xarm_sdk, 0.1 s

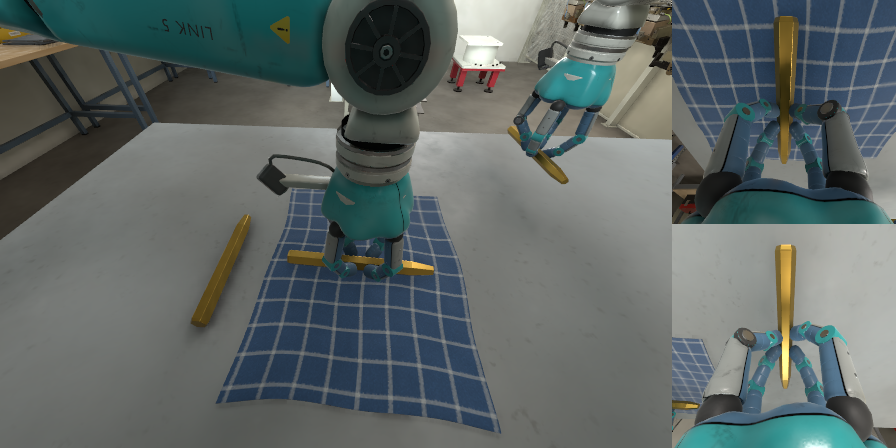R 582 -276 952, 1 2 -100, -65 -76 -2, 14, tips 0 -11 121, 17 0 122, 0 17 122, -12 0 121. L 344 -1 923, 0 1 -100, 71 70 0, 17, tips 0 16 120, 15 0 122, 0 -15 122, -17 0 122. Base. Head 6 45. Camera 157 8 1167, 70 7 -71, 10 -99 0
right.set_servo_cartesian([581.8, -276.4, 952.2, -178.9, 0.4, -40.3])
right.set_gripper_position(93)
right.move_thumb(0.0, -10.7, 121.1)
right.move_index(16.9, 0.0, 121.5)
right.move_middle(0.0, 16.5, 122.0)
right.move_ring(-12.2, 0.0, 121.5)
left.set_servo_cartesian([344.3, -1.3, 922.8, 180.0, -0.4, 134.6])
left.set_gripper_position(116)
left.move_thumb(0.0, 15.8, 120.5)
left.move_index(14.7, 0.0, 121.8)
left.move_middle(0.0, -14.8, 121.8)
left.move_ring(-16.8, 0.0, 121.8)
base.move(0.0, 0.0, 0.0)
head.move(6.0, 44.9)

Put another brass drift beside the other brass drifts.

right.set_servo_cartesian([581.6, -275.8, 953.2, -178.9, 0.4, -40.3])
right.set_gripper_position(0)
right.move_thumb(-1.0, 8.2, 108.7)
right.move_index(-13.9, 1.0, 98.4)
right.move_middle(-3.0, -16.5, 97.0)
right.move_ring(17.8, 1.0, 98.5)
left.set_servo_cartesian([344.1, -0.5, 906.5, 180.3, -0.1, 134.5])
left.set_gripper_position(18)
left.move_thumb(0.0, -3.8, 107.7)
left.move_index(-15.5, -2.0, 97.7)
left.move_middle(0.0, 16.5, 97.6)
left.move_ring(15.6, -2.0, 97.9)
base.move(0.2, 0.0, 0.0)
